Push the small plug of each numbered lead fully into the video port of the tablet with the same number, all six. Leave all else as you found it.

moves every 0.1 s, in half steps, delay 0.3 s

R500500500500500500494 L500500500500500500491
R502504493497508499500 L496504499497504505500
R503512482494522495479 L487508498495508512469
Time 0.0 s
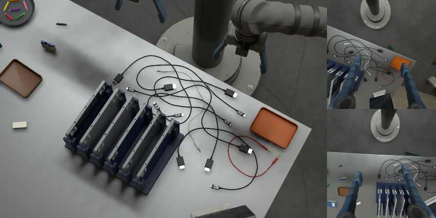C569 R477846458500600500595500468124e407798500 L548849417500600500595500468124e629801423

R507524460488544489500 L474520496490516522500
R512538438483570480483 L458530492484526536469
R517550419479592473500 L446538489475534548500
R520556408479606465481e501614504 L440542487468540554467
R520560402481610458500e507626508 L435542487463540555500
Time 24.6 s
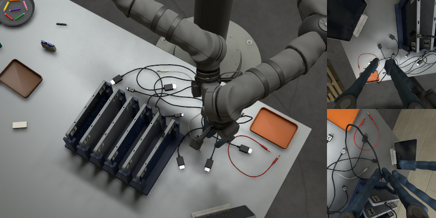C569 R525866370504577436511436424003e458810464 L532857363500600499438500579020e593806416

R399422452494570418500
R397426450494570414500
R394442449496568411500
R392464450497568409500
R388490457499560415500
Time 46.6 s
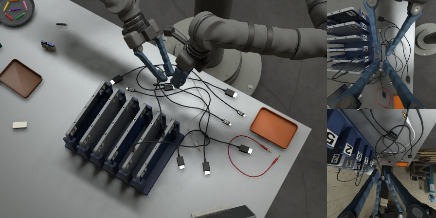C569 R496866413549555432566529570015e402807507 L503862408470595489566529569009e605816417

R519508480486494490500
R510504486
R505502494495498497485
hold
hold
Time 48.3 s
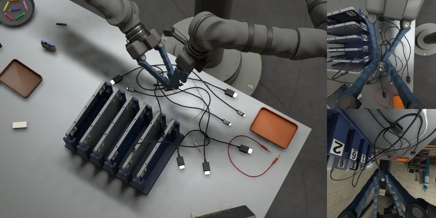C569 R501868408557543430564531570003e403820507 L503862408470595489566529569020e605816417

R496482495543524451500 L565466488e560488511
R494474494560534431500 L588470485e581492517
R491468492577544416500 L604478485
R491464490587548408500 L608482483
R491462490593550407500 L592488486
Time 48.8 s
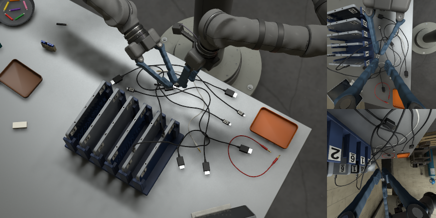C569 R500866407558543431574508567003e403819507 L511856407470595489566529569020e610814418

R491462490595550408500 L568492489
R491462490598552409500 L540496494
R491462492600552410500e500500500
R491462492601552412500e500502500 L506500498
R491462492601552412500e501500497
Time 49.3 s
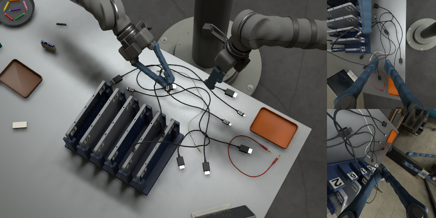C569 R498859405563545437572436526002e402815507 L529853404470595489566530569020e628813423

R491462490602554416500e503496495
R491462490604554418500e504490492
R491462490607554421500
R489462491606554423500
R480466483600550431500
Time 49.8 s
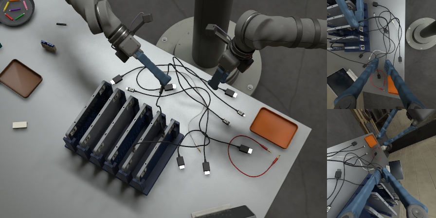C569 R496851403570546445509419443002e402815507 L531853403470595489566529569020e630812424

R469474474589544441500
R450490455564530457500
R432502437540520473500
R428514428519510486500
R432518429508506493500
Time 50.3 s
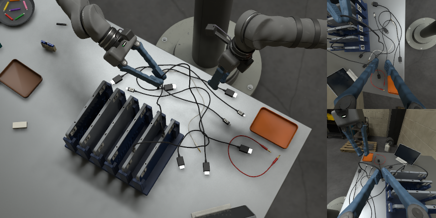C569 R492844400575546452454484412002e403811505 L531853403470595489566529569020e630812424

R447522437
R460522445
R471522453
R479520458
R486518469
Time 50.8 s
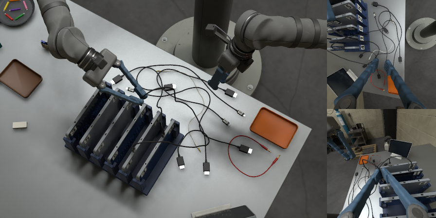C569 R479847386577545454448500414003e408815498 L531853403470595489566529569020e630812424

R491516478
hold
R498504494
hold
hold
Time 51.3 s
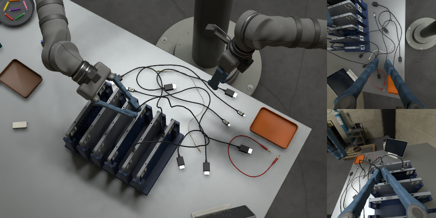C569 R476851379576545454448500415003e413818492 L531853403470595489566529569020e630812424

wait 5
R499502498501504502500
R497504499501512502500
R496506499503522501500
R494508500500530500500
R496508499499530498500e474484531
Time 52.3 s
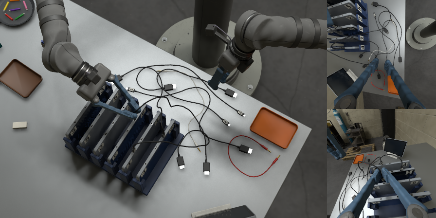C569 R475851379576545453447500415003e413818492 L531853403470595489566529569020e630812424

R496506501499524498500
R498502501499514498500
hold
hold
hold
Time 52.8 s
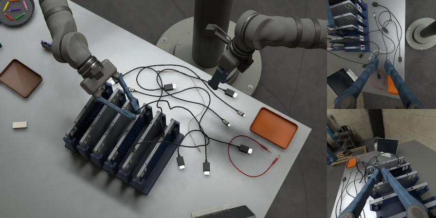C569 R475853379566545440433500426003e409816497 L531853403470595489566529569020e630812424

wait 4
R500504500502502499500
R500510500503506497500
R500514500
R500516500
R500516500
R500518500
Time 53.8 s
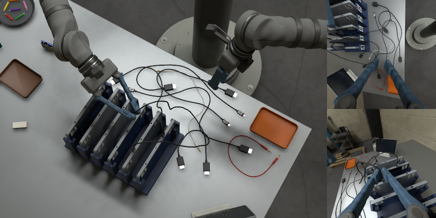C569 R475853379565545439431501428003e408815498 L531853403470595489566529569020e630812424

R500520500
R500522500
R500524500
hold
R501524502
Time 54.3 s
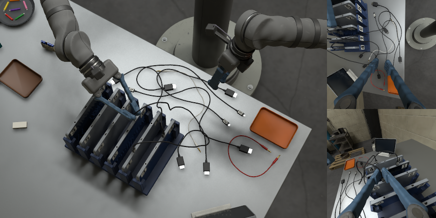C569 R475855379564545438430502429003e408816498 L531853404470595489566529569020e630812424

hold
R501526502
hold
R500522500
R500524500
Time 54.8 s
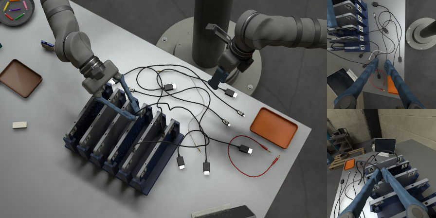C569 R474855378564544437430502429003e408817498 L531853404470595489566529569020e630812424

R500526500
hold
R500528500
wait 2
R500516500
R500504500504502501519
R500502500
R500502500503500501500
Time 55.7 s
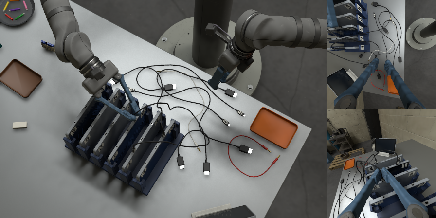C569 R474856379564544437430501429003e408818499 L531853404470595489566529569020e630812424

hold
hold
hold
L502502499
R495498506 L508516491500500492500
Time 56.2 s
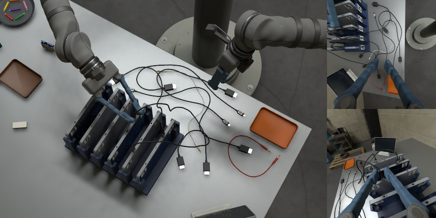C569 R474856379564545438429502429025e408817498 L531853403470595489566529569020e630812424

R490498509 L518534478499498484500
R479496521 L531566459499496469500
R469494528 L545594442497494455500
R462486539 L553618433496494447500
R453478546 L553626433496494445500
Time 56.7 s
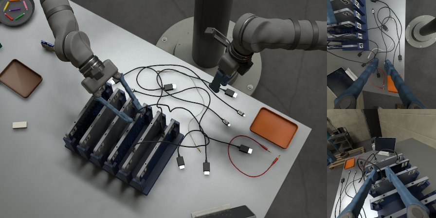C569 R474856379564545438429502429025e407816499 L532856401475596488567526570020e629812423

R448462554 L546616446496496453500
R439450559 L534598460496496466500
R435440562 L522566476496498480500
R434436564 L512540486
R437434566
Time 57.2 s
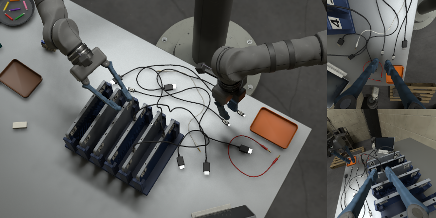C569 R466853387564545438429502429025e402815508 L541877390506599487569505572020e618812419

R443440566497498503500
R471458561490490516500 L500502500
R507480556480480531497
R557512549467468550500e494476521
R595538544457458565495
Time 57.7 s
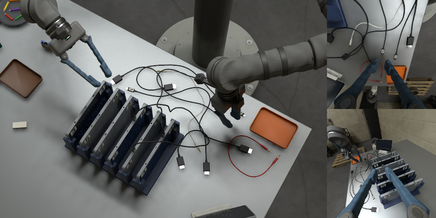C569 R452839401563545437429501429025e395809523 L544886387515598485569500572020e615814418

R624556541450448576500
R638562539448442583500
R642564540448438583500
R642564540450436582497
R638564539453436579500
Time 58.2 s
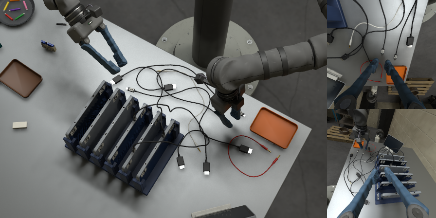C569 R466844411559554440458457420020e393805527 L544886387515598485569500572020e615814418

R626560536458438574500
R603548529466448559500
R575534521476460543500
R543520512487476525500
hold
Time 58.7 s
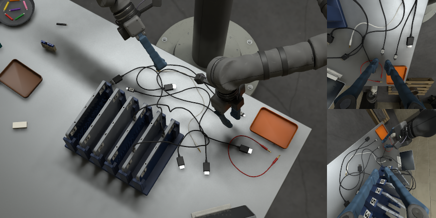C569 R494857419551566444526427437017e400798512 L544886387515598485569500572020e615814418

hold
hold
hold
L500512500
L500526500
L500544500e494532502
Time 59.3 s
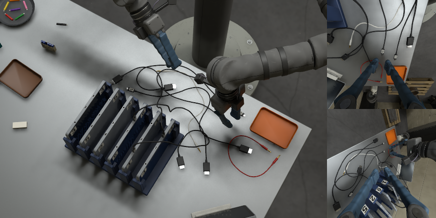C569 R502860421548569446545427448017e405795504 L544886387515598485569500572020e615814418

L500554500502502499500
L500552500
L499544498
L500532500
L500522500
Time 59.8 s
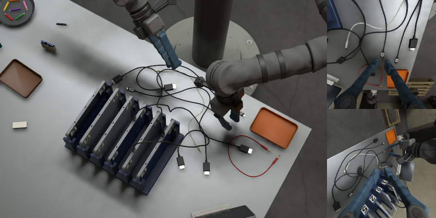C569 R502860421548569446545427448017e405795504 L544892387515598486569500572020e614818419

L500512500
L500506500498500501480
hold
hold
hold
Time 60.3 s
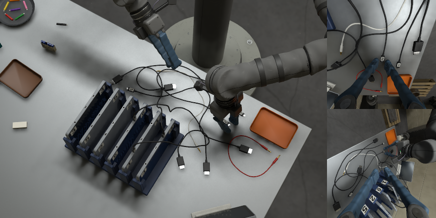C569 R502860421548569446545427448017e405795504 L544898387515598486570500572020e614821419

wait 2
L500502500
L500496500
L498486501502498499500
L492464502505498503500
L483444507508496506500
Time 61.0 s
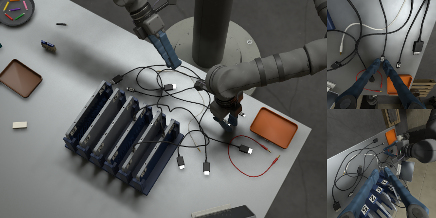C569 R502860421548569446545427448017e405795504 L544898387515598485570500572010e614821419

L467426514514494512500
L448422522522490518500
L426426531533486525500
L407438539543482531500
R508504493 L395448545550480535500e452526494
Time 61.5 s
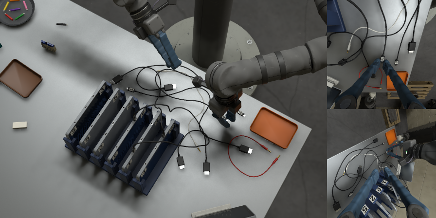C569 R502860421548569446545427448017e405795504 L542891388512599489568500573010e613818419

R516508485 L387454547555480537500e446538496
R524514470 L387456547555480537500e443544499
R527518460 L395460545552480534500
R517520455e526506463 L413466537544484526500
R507518456 L437476526533488519500
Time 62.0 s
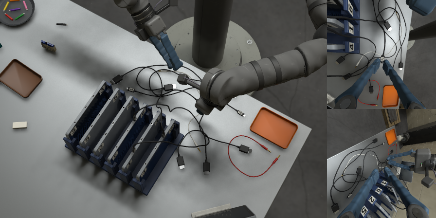C569 R503861419548569446545427448017e405795503 L521877396489597523559488580010e605819417

R498514465 L463486516
R495510476
R494506487
hold
hold
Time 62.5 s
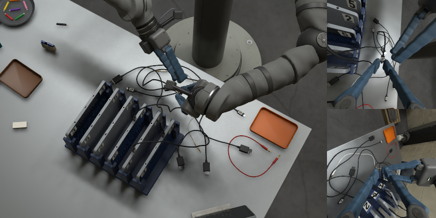C569 R506864411549569446545427448017e410797496 L507871403472585544554476581010e596825417

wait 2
R498502494
R496506489
R492510481
R489514476
R487514473
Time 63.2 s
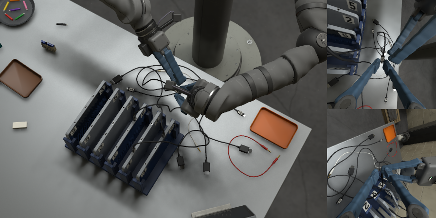C569 R505865410548569446545427448017e411797495 L506871403471585544554476581010e596825417

R487514471
R488512474499500498500
R490510480
R491508486
R498506492500500500483
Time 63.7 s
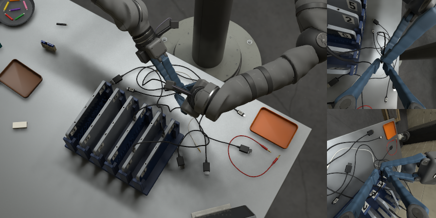C569 R503867405549569446545427448017e412798494 L506871403471585544554476581010e596825417

hold
hold
R500500500
hold
hold
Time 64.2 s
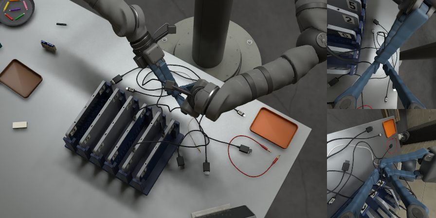C569 R502869403549568446545427449017e412799493 L506871403471585544554476581010e596825417

L500500500500500500511
hold
hold
hold
hold
L509502495
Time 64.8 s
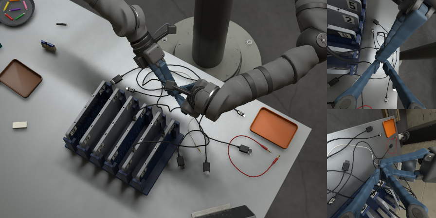C569 R502869403549568446545427449005e412799493 L506871403471585544554476581010e596825417

R498498501501500502500 L522504489
R487490500503500510500 L548498479
R474480498505498522500 L575488471
R450462494510496539500 L601470467
R431446492513494557500 L615456466
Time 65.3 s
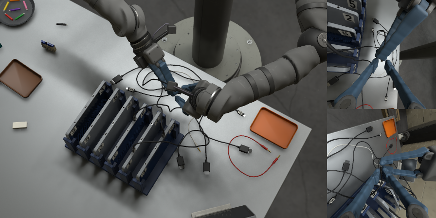C569 R502869403549568446545427449005e412799493 L508872402471585544554476581021e596825418

R412432494520490571500 L602454473
R401422493524488578500 L580462482
R397418492527488582500 L545476490
R398420490528488577500 L522488495
R407436476524490566500
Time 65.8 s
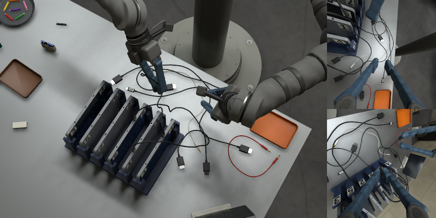C569 R490860401526584453568449447005e418783491 L528865396471585544554477581021e611820418

R414458460522494550500
R424488436514496531500
R431510419
R436526409502500508500
R439532406499500504500
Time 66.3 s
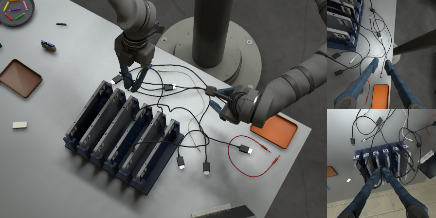C569 R470847396487594469585494448005e436763487 L532863395471585544554476581021e615818419

R442534407
R445534410
R453532422
R462528437
R474522456
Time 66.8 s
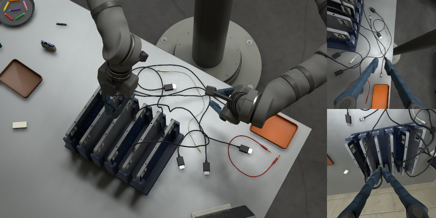C569 R457852378483594472585500448005e444773476 L532863395471585544554476581021e614818419

R483516472
hold
hold
hold
hold
